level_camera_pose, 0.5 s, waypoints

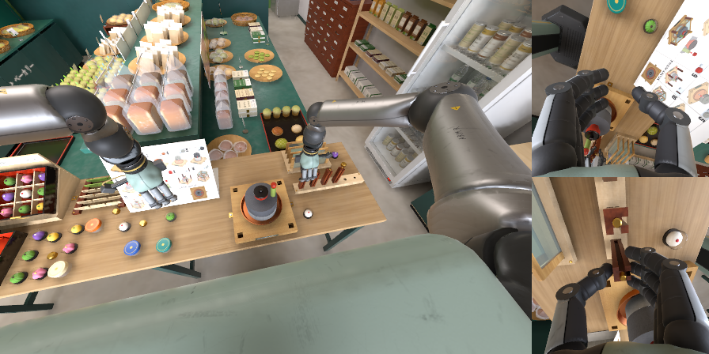R 177 671 454, 2 100 -9, 19 -9 -98, 18, tips 0 -18 145, 23 15 146, 0 18 147, -23 15 146. L -321 497 265, 1 100 -1, -52 1 86, 31, tips 0 25 145, 23 -24 146, 0 -24 146, -23 -23 146. Base. Camera 804, 0 83 55, 100 0 0
R544668363502600491519491402018t500500500i500500500m500500500r500500500 L420624316501600499448501586031t500500500i500500500m500500500r500500500 B500500500

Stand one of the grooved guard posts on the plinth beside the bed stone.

R544665364502600491519491402002t500507498i500498499m500494498r500498499 Lr500501500
